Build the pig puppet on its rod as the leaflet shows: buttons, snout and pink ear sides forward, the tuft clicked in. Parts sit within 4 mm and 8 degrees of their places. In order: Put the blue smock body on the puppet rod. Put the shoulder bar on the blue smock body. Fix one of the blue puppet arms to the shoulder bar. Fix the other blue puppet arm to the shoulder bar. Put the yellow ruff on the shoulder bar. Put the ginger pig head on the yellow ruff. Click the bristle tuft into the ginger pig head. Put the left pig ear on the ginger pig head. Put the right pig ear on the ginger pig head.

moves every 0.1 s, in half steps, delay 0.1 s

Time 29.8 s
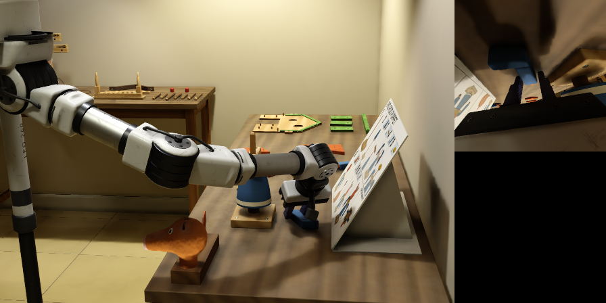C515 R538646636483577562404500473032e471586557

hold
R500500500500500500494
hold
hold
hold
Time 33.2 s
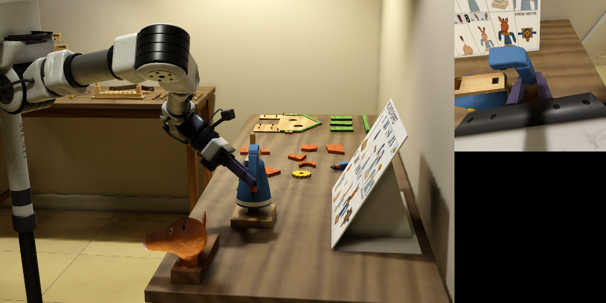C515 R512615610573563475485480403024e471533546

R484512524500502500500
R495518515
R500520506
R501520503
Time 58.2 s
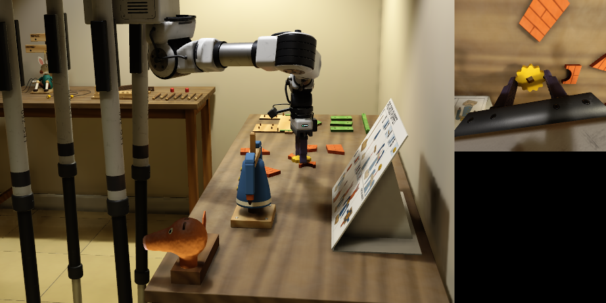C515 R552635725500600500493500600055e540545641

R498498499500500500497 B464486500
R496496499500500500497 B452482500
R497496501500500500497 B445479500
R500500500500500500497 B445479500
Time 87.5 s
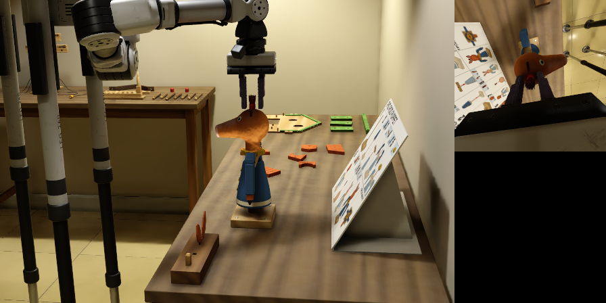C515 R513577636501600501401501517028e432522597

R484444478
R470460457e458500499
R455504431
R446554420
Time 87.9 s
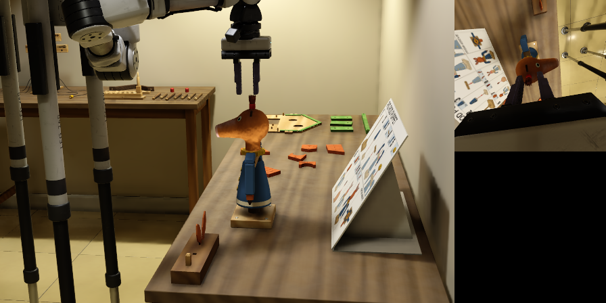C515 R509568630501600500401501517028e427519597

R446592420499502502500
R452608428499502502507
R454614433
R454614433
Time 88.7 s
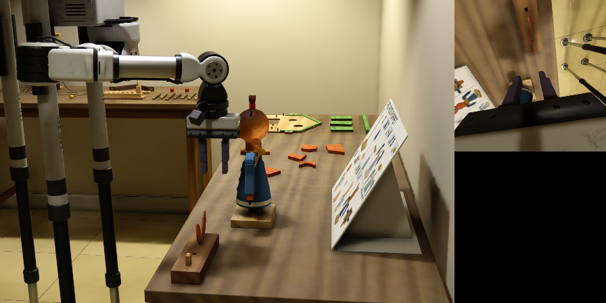C515 R489610601500600501402500517035e401542595

R470574455e475534507
R478552470e482528505
R490526484
hold
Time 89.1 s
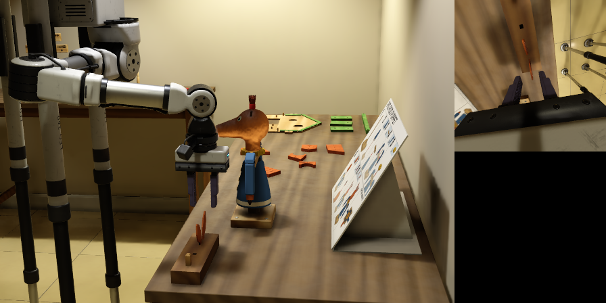C515 R484623593500600500402500517035e395551597

R500502500
hold
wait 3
R498498499
hold
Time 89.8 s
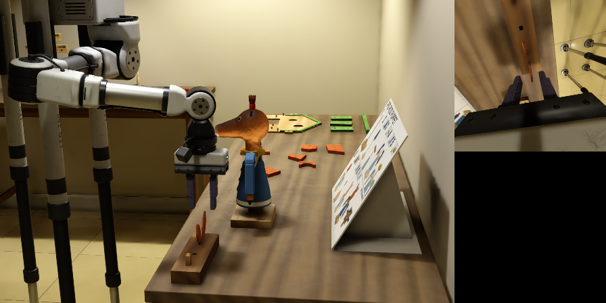C515 R484624593500600500402500517035e395551597

hold
hold
R503518499
R503536499500500500494
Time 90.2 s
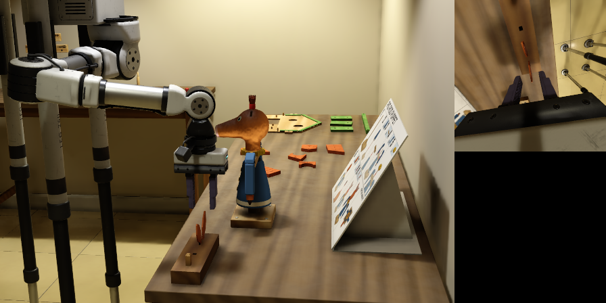C515 R483624593500600500402500517035e395551597

R502548501
R500550500500502500485
R500546500e500530500
R500538500
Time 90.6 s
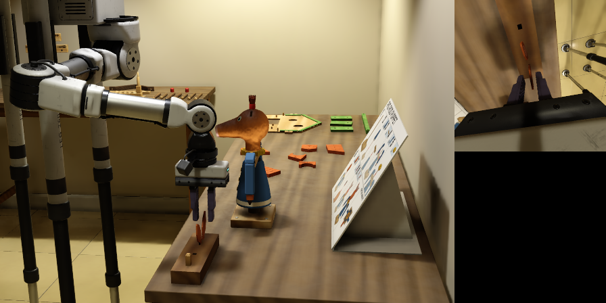C515 R484632593500600500402500518020e396555597

R500522500
hold
hold
R500500500500500500479
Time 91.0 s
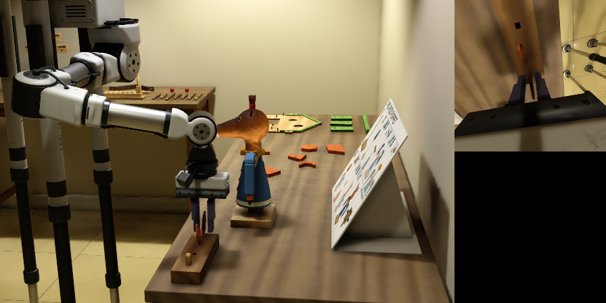C515 R484637593500600500402500518020e396559597

hold
hold
hold
hold
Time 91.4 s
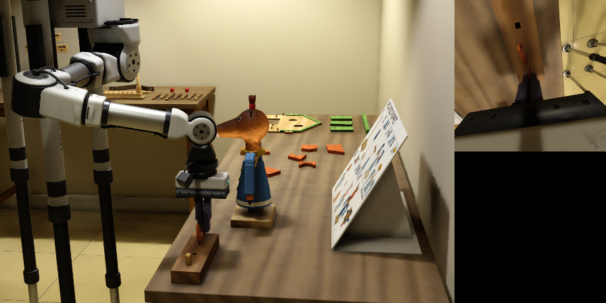C515 R484637593500600500402500518002e396559597

hold
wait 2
R500484500
R500468500
R500452500
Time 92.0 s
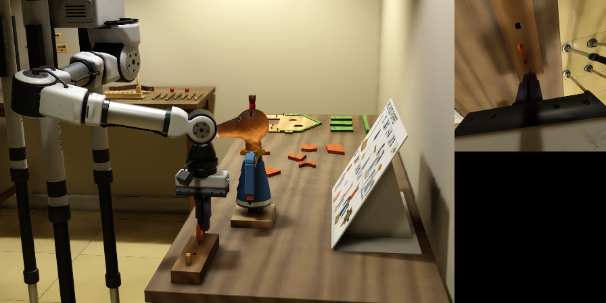C515 R484635593500600500402500518002e396558597

R503442503
R511422518
R522406536
R531394554502498501500
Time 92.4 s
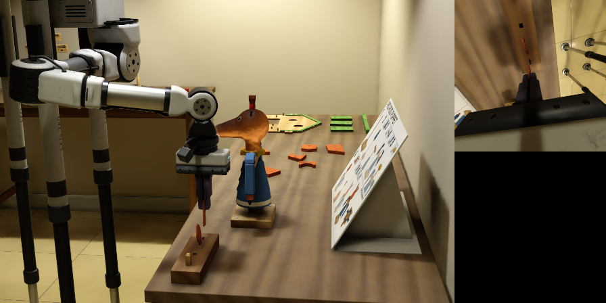C515 R485622595500600499402500518002e395552596

R535390562
R538388565e538450493
R538386565
R538386565503498499500
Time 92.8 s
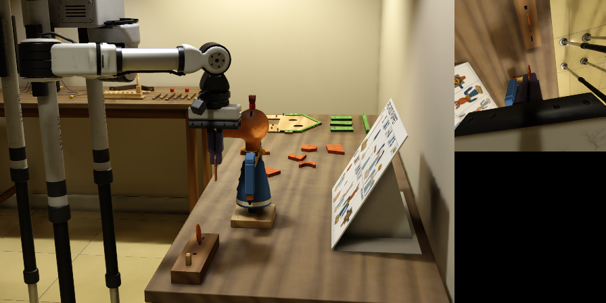C515 R492599607500600500402500518002e402540595

R538386565
R539386563
R539386563502500501500
R537386562
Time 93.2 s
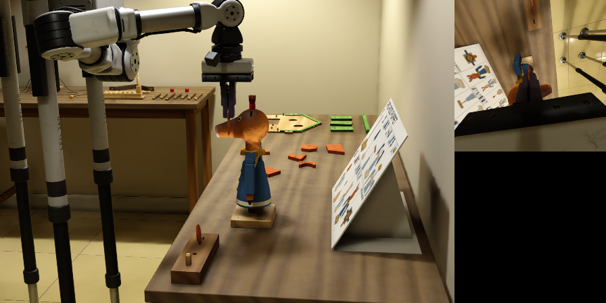C515 R500576620500600500401500517002e412528596

R538390565
R544410577503500499500e572450519
R551444588e592488507
R545506575e583518497
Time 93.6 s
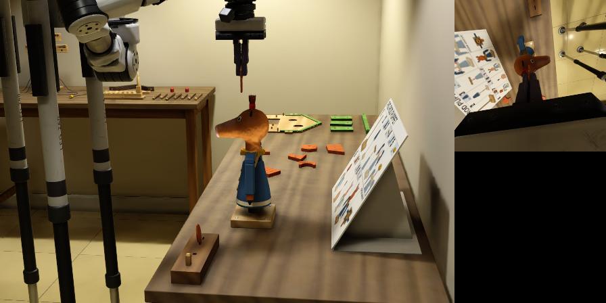C515 R508555635501600501401500517002e425515599

R532558550e557530493
R516572522
R507556504
R501532498
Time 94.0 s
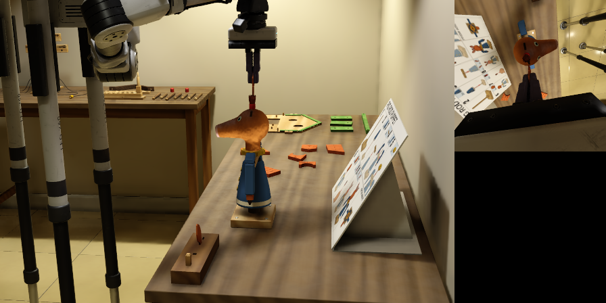C515 R514565644500600502401500517002e437519598

hold
hold
hold
R501506498500498500500
R501514498
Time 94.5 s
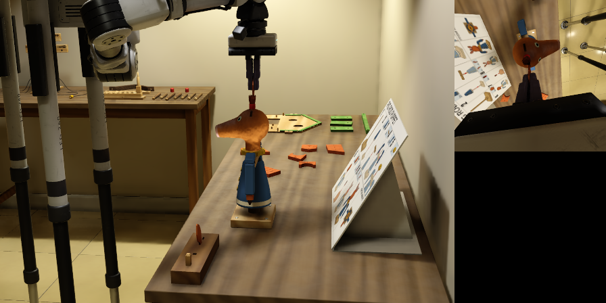C515 R514567643501600502401500517002e437521598

R499516496
R500514494
hold
hold
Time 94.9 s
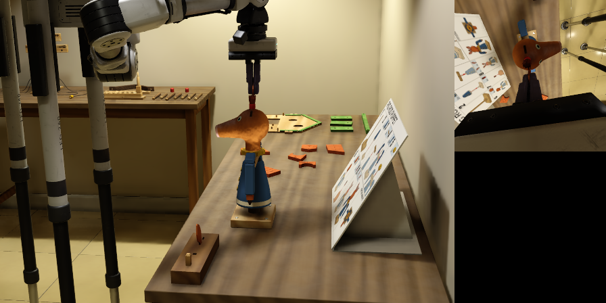C515 R514570643501600502401500516002e436522597

R500500500
hold
R500502500
R500512500
R500524500
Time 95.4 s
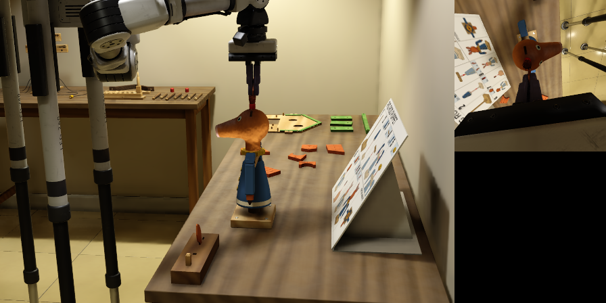C515 R514571642501600502401500516002e436522597

R500532500
R500530500
R500518500
R500506500
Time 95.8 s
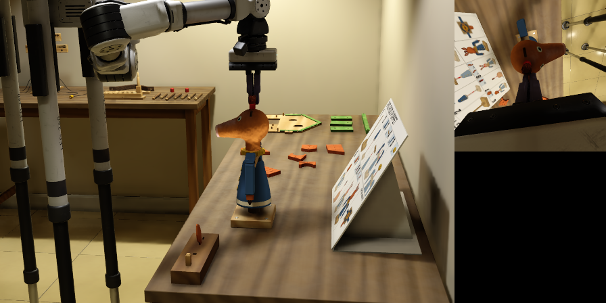C515 R514576642501600502401500516002e437525596

hold
hold
R500502500500500500514
hold
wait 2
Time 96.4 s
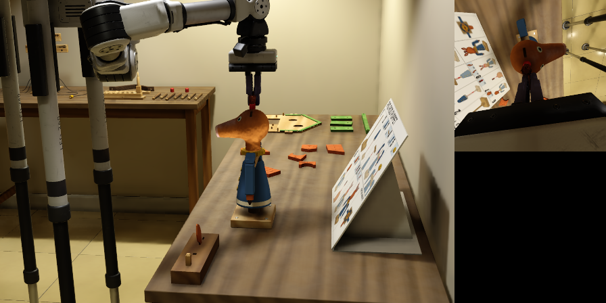C515 R514577643501600502401501516012e436525596

hold
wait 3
R500478500
R500452500
R499428497
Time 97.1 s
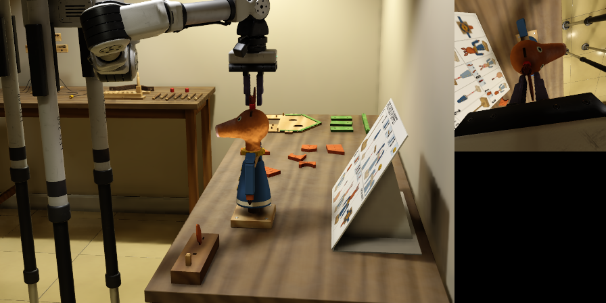C515 R514576643501600502401500516016e436524596

R495424490e493476508
R477456455
R457502417
R447542399499502502500
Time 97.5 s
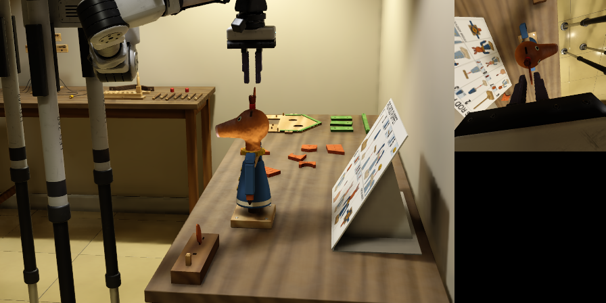C515 R513563639501600502401501516016e433520597

R449566404
R456584414
R458594421497500501514
R459598424
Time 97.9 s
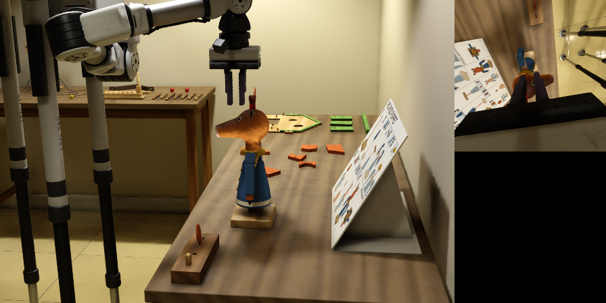C515 R502574620500600502401500517016e417530595

R459598424498500499520e439564499
R459598424
R459598424498502499500
R459598424497502501500
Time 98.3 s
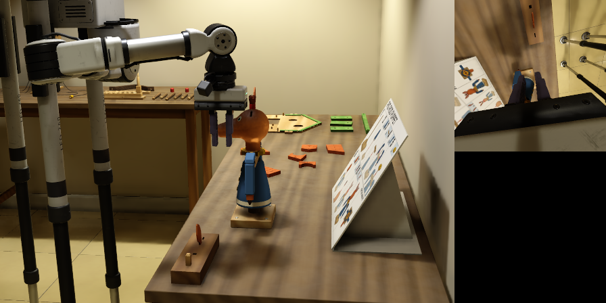C515 R494595605500600501401500517027e404543594

R461596424
R464590429
R467580439
R475560454
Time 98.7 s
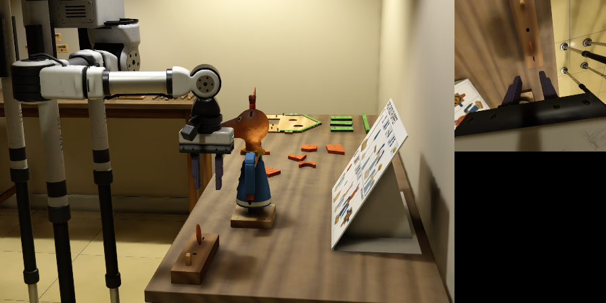C515 R486614590500600501402500517036e396552596

R483542467
R491520482
R496508492
hold
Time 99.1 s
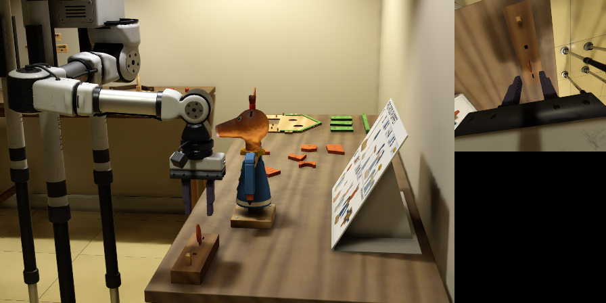C515 R482624582500600500402500518036e393557597

hold
R501516503
R500534500500502500493
R500548500
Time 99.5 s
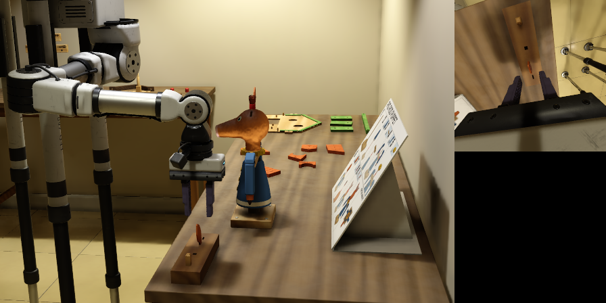C515 R482625582500600500402500518036e393557597

R500550500500500500484
R500546500
R500538500e501526503
R498522499
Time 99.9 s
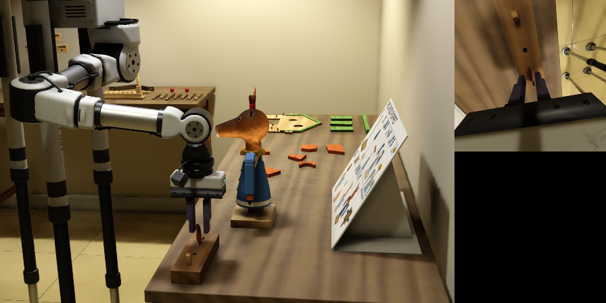C515 R482635582500600500402500518020e394562597

hold
hold
R500500500500500500480
hold
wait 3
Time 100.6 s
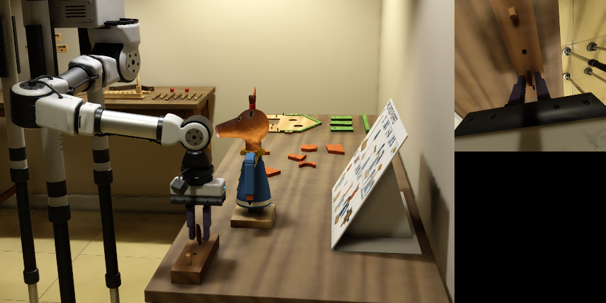C515 R482637582500600500402500518020e394564598

hold
hold
hold
hold
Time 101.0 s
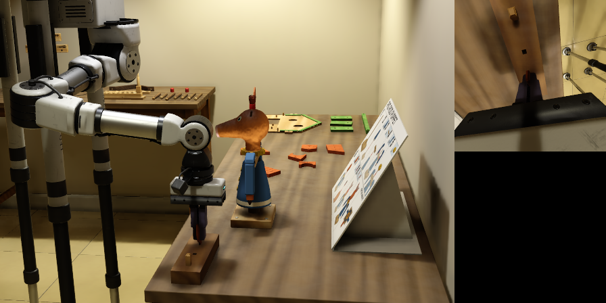C515 R482637582500600500402500518002e394564598

hold
R500482500
R500464500
R502448501
R504438506
R517420525
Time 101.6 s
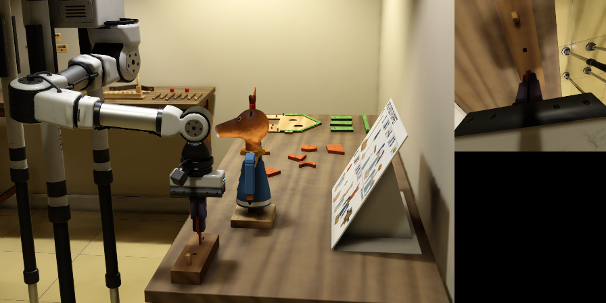C515 R482631582500600500402500518002e394561598

R531404546
R540394564497500501500
R544392571
R547390574500498500500e550448489
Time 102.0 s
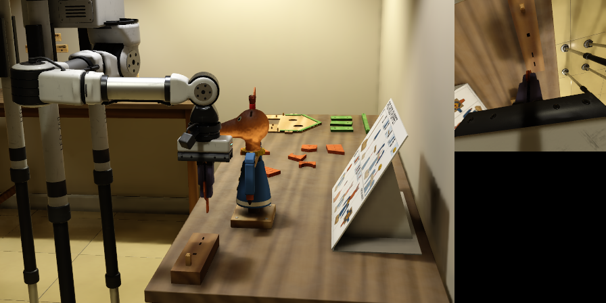C515 R487613590500600499402500518002e397551596

R549390575500498500500e554448490
R547390574e559442494
R547390574e566436498
R547390574500498500500e570434504
